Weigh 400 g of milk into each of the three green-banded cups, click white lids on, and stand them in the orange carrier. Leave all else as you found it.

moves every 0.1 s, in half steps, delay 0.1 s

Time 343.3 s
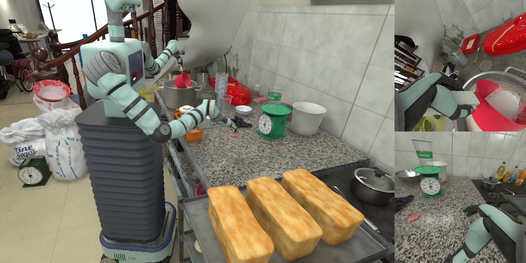C528 R540633515498580560597516482081t513477596i518601597m503601598e467602438 L467598713507600494477496403027t514482605i518443605m505442605e428584633

L459468509493500473500
L468472504494500479500
L478478502496500485500
L486486502497500490500
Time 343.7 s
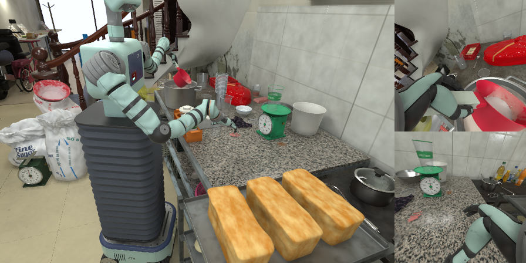C528 R540633515498580560597515482081t513477596i518601597m503601598e467602438 L459594715526596488475495403027t514482605i518443605m505442605e423582634

L490492501498498494500
hold
L497494497499500498500
hold
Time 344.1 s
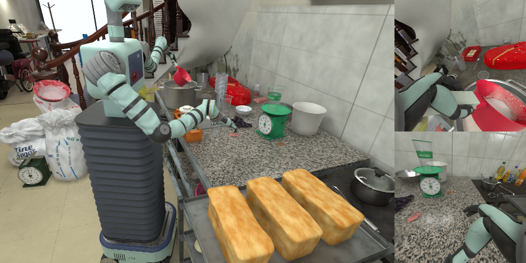C528 R540633515498580560597516482081t513477596i518601597m503601598e467602438 L456592716532594487476495403027t514482605i518443605m505442605e423581635

hold
hold
Lt500481495m499505499
L496490499
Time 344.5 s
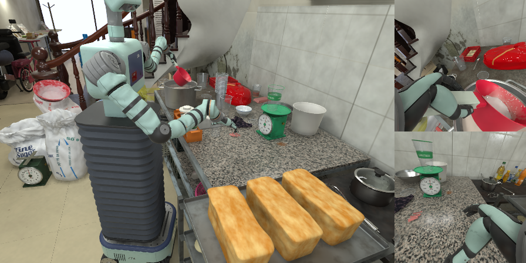C528 R540633515498580560597516482081t513477596i518601597m503601598e467602438 L456592716533594487476495403027t514482605i517443605m505442605e423581635

L493476498499500496500
L495458495498500494500
L500442492498502492500
L509434487500502492500
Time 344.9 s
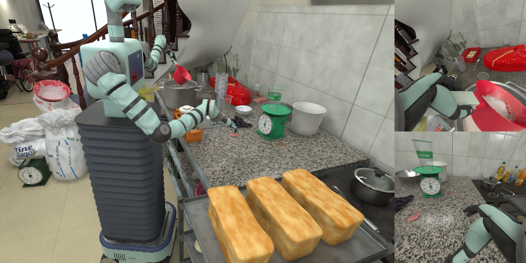C528 R540633515498580560597516482081t513477596i518601597m503601598e467602438 L456587716534593486475495403027t513482605i517443605m503442605e423579636

L527434476502504491500
L545440465502508491500
L563452456504510493500
L575460449505510495500
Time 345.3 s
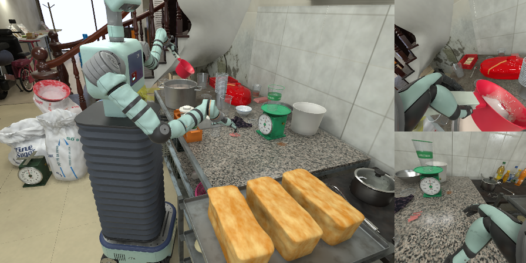C528 R540633515498580560597515482081t513477596i518601597m503601598e467602438 L462574712539591486472497404027t512482605i517443605m503442605e426576637

L581464445505510497500
L583464445507512496500
L580464443507512494500t503481495m501506498
L580464443505512495500
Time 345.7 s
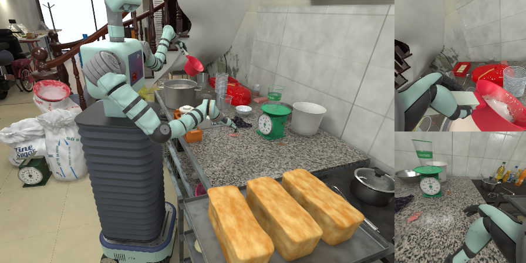C528 R540633515498580560597516482081t513477596i518601597m503601598e467602438 L478568702540591487466502406027t512482605i517443605m503442605e433578635

L581464445505512495500
L583464445507512494500
L582466443507512494500e541494491
L580470443507512494500
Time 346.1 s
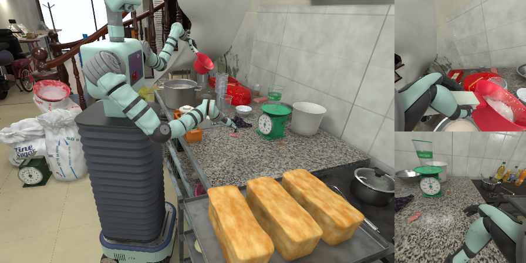C528 R540633515498580560597515482081t513477596i518601597m503601598e467602438 L499560689541590489457509410027t513482605i517443605m504442605e440577635

L582472441507512494500
L582472441507512494500
L580474442505512495500
L579478440507512494500
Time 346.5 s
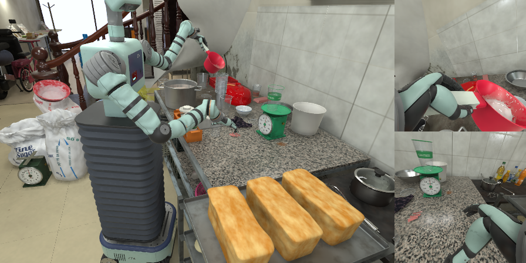C528 R540633515498580560597516482081t513477596i518601597m503601598e467602438 L518555677543590490450515415027t513482605i517443605m504442605e449575633

L579480438507512494500
L579484438507510494500
L579486438507512494500e550494476
L578488436507512494500
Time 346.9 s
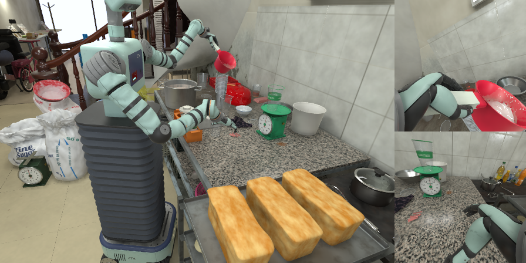C528 R540633515498580560597515482081t513477596i518601597m503601598e467602438 L536551664544589491443520420027t513482605i517443605m504442605e458572630

L580490435507512494500
L580492433507512494500
L578496434507512494500
L577498432507512494500
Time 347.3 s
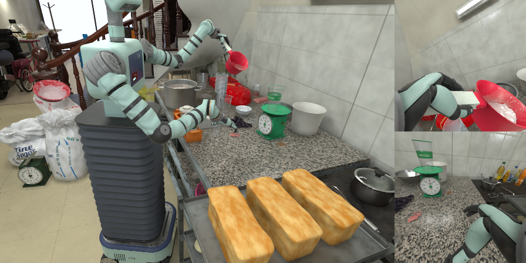C528 R540633515498580560597516482081t513477596i518601597m503601598e467602438 L555550651545589492437526427027t513482605i517443605m504442605e469570624

L577500432507512494500
L577502432507512494500
L577502430509512494500
L577502430509512494500
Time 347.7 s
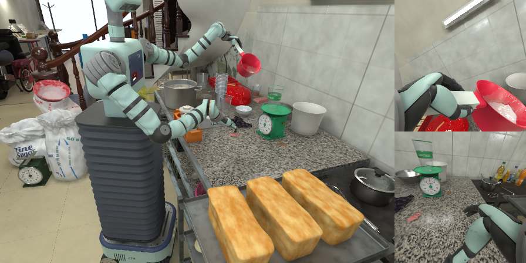C528 R540633515498580560597515482081t513477596i518601597m503601598e467602438 L573551636547588493432531434027t513482605i517443605m504442605e479567616

L577502432507512494500
L577502432507512494500
L573502433507510494500
L565502439507510494500
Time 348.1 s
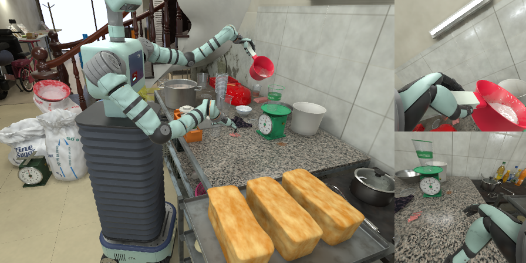C528 R540633515498580560597516482081t513477596i518601597m503601598e467602438 L591552622549587493427536442027t513482605i517443605m504442605e489562606

L548508454505508497500
L528508464510504497500
L513496463520502499500
L504484460527502501500
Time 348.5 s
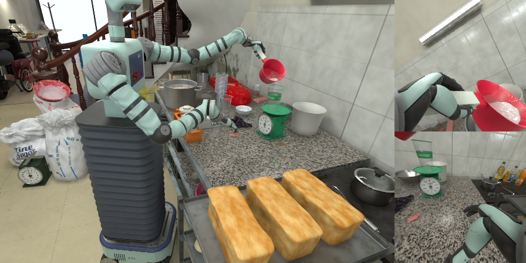C528 R540633515498580560597516482081t513477596i518601597m503601598e467602438 L602555612549587495424540448027t513482605i517443605m504442605e495556598

L501480458528500503500
L501482458528500503500
L502482460525500502500
L503482464521500503500
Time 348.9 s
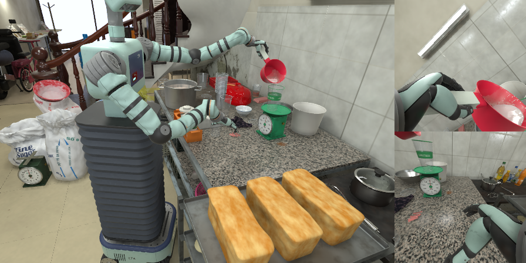C528 R540633515498580560597516482081t513477596i518601597m503601598e467602438 L604552604547587514423548458027t513482605i517443605m504442605e497555593

L501482467521500503500
L500484463521500503500
L498486463521500503500
L500486463523500502500
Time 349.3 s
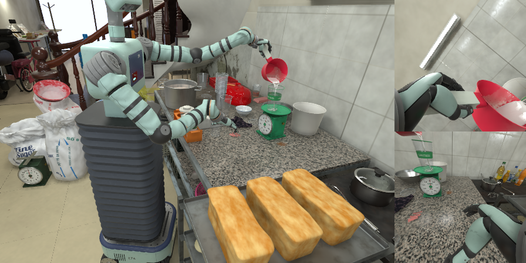C528 R540633515498580560597516482081t513477596i518601597m503601598e467602439 L605549597545585528422553467027t513482605i517443605m504442605e499553588

L502488462523500502500
L500490469519500501500
L497494482
hold
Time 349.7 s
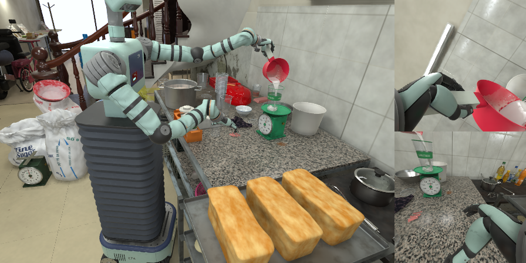C528 R540633515498580560597516482081t513477596i518601597m503601598e467602439 L606547590543580542421556475027t513482605i518443605m504442605e501552583

L496496499500500500500
hold
hold
hold
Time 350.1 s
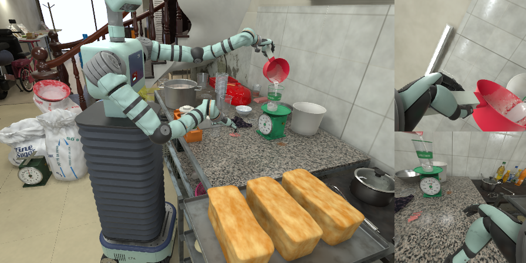C528 R540633515498580560597516482081t513477596i518601597m503601598e467602438 L606548589543580542421556476027t513482605i518443605m504442605e501552582

Lt501481495i500512497
hold
L493496498
hold
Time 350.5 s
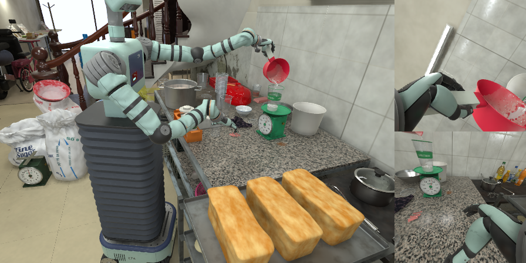C528 R540633515498580560597516482081t513477596i518601597m503601598e467602438 L606548589543580542421556476027t513482605i518443606m504442605e501552582

hold
hold
hold
hold
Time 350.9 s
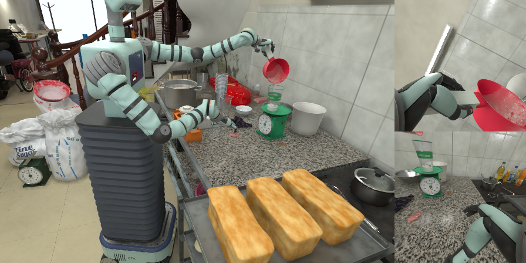C528 R540633515498580560597516482081t513477596i518601597m503601598e467602438 L606548589543580542421556476027t513482605i518443606m504442605e501552582

hold
hold
hold
hold
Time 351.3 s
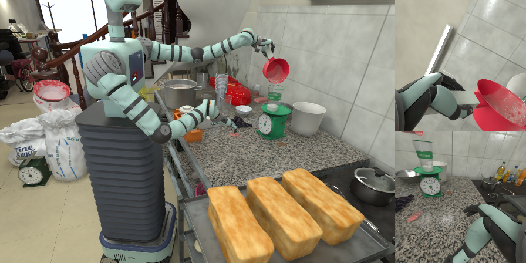C528 R540633515498580560597516482081t513477596i518601597m503601598e467602439 L606548589543580542421556476027t513482605i518443606m504442605e501552582

hold
hold
hold
hold
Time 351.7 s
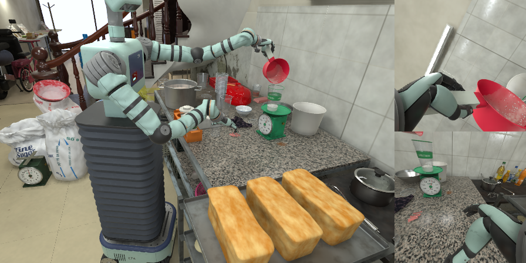C528 R540633515498580560597516482081t513477596i518601597m503601598e467602439 L606548589543580542421556476027t513482605i518443606m504442605e501552582

hold
hold
hold
hold
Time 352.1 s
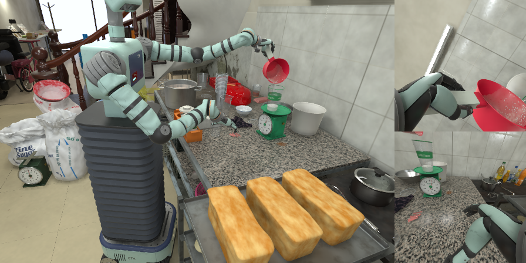C528 R540633515498580560597516482081t513477596i518601597m503601598e467602438 L606548589543580542421556476027t513482605i518443606m504442605e501552582

hold
hold
hold
Lt502481495m500507497
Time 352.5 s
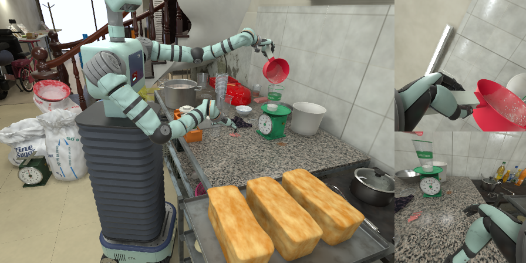C528 R540633515498580560597516482081t513477596i518601597m503601598e467602439 L606548589543580542421556476027t513482605i518443606m504442605e501552582

hold
hold
hold
hold
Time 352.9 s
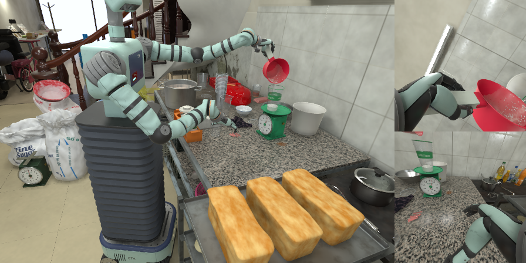C528 R540633515498580560597516482081t513477596i518601597m503601598e467602438 L606548589543580542421556476027t513482605i518443606m504442605e501552582

hold
hold
hold
hold
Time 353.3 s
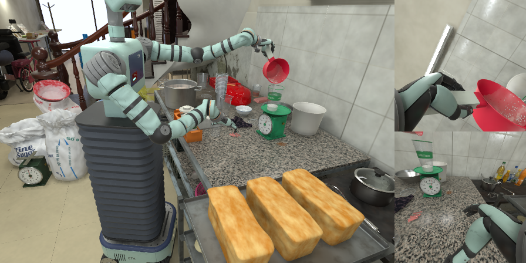C528 R540633515498580560597516482081t513477596i518601597m503601598e467602438 L606548589543580542421556476027t513482605i518443606m504442605e501552582

hold
hold
hold
hold
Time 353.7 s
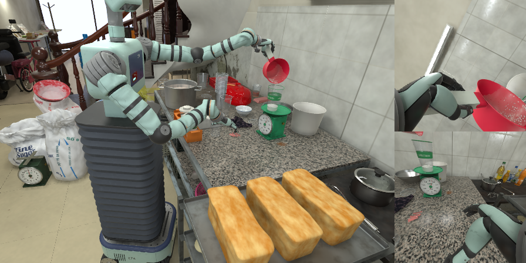C528 R540633515498580560597516482081t513477596i518601597m503601598e467602439 L606548589543580542421556476027t513482605i518443606m504442605e501552582

hold
hold
hold
hold
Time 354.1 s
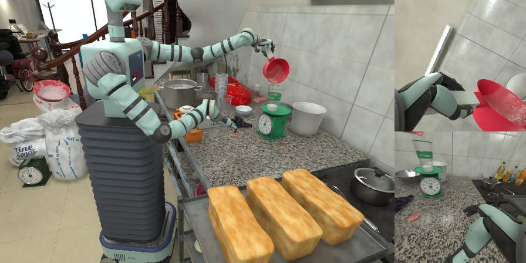C528 R540633515498580560597516482081t513477596i518601597m503601598e467602439 L606548589543580542421556476027t513482605i518443606m504442605e501552582

hold
hold
hold
hold
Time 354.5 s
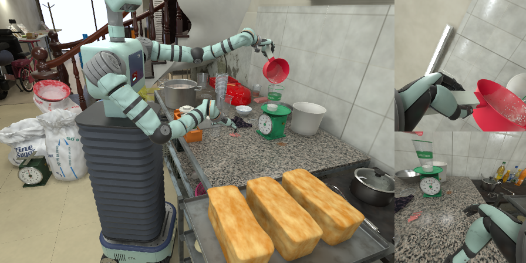C528 R540633515498580560597516482081t513477596i518601597m503601598e467602438 L606548589543580542421556476027t513482605i518443606m504442605e501552582

hold
hold
hold
hold
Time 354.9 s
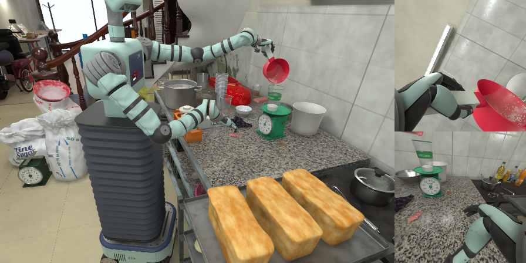C528 R540633515498580560597516482081t513477596i518601597m503601598e467602438 L606548589543580542421556476027t513482605i518443606m504442605e501552582

Lt503481495
hold
hold
hold
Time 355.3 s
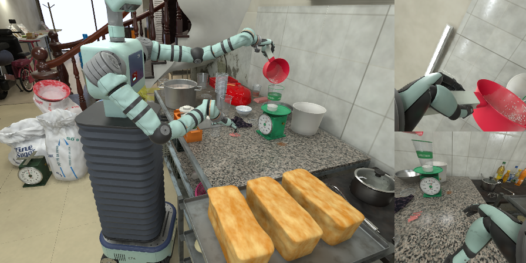C528 R540633515498580560597516482081t513477596i518601597m503601598e467602439 L606548589543580542421556476027t514482605i518443606m504442605e501552582

hold
hold
hold
hold
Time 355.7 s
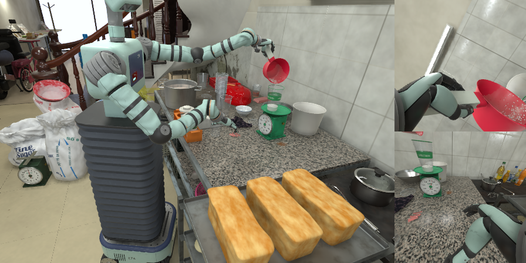C528 R540633515498580560597516482081t513477596i518601597m503601598e467602438 L606548589543580542421556476027t514482605i518443606m504442605e501552582

hold
hold
hold
hold
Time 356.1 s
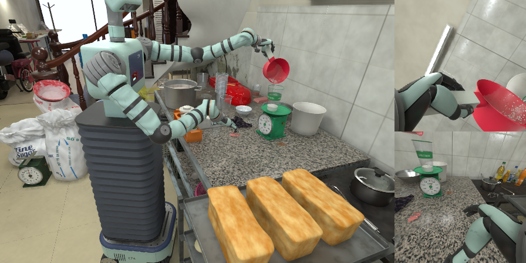C528 R540633515498580560597516482081t513477596i518601597m503601598e467602439 L606548589543580542421556476027t514482605i518443606m504442605e501552582

hold
hold
hold
hold
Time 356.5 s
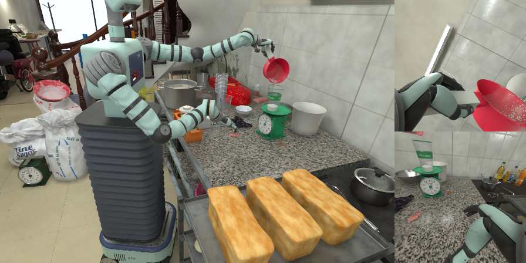C528 R540633515498580560597516482081t513477596i518601597m503601598e467602439 L606548589543580542421556476027t514482605i518443606m504442605e501552582

hold
hold
hold
Lt501481495
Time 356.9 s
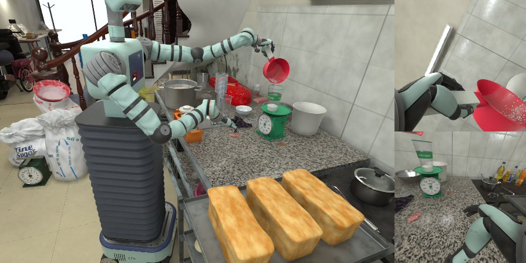C528 R540633515498580560597516482081t513477596i518601597m503601598e467602438 L606548589543580542421556476027t514482605i518443606m504442605e501552582

hold
hold
hold
hold
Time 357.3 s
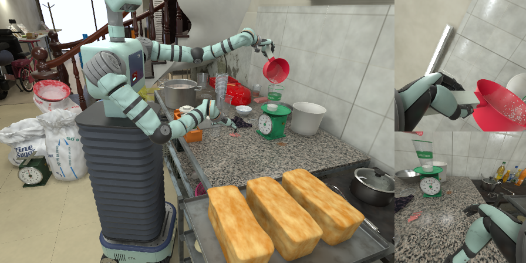C528 R540633515498580560597516482081t513477596i518601597m503601598e467602438 L606548589543580542421556476027t514482605i518443606m504442605e501552582

hold
hold
hold
hold
